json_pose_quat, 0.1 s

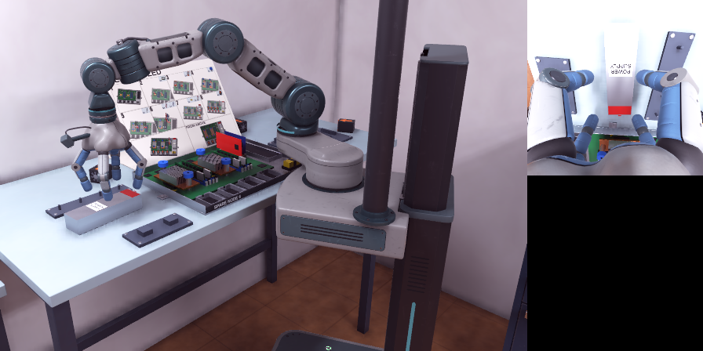R 555 214 87, -1 0 -100, 41 -91 0, 95, tips 0 -57 157, 57 0 157, 0 57 157, -57 0 157. Base. Camera -149 1161 584, 30 -87 -39, -95 -32 0
{"arm": {"position": [0.555, 0.214, 0.087], "rotation": [0.001, 0.978, 0.208, -0.004], "gripper": 0.095, "thumb": [0.000, -0.057, 0.157], "index": [0.057, 0.000, 0.157], "middle": [0.000, 0.057, 0.157], "ring": [-0.057, 0.000, 0.157]}, "base": [0.000, 0.000, 0.000]}

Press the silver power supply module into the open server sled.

{"arm": {"position": [0.572, 0.237, 0.070], "rotation": [-0.002, 0.978, 0.210, 0.002], "gripper": 0.096, "middle": [0.000, 0.058, 0.157]}}
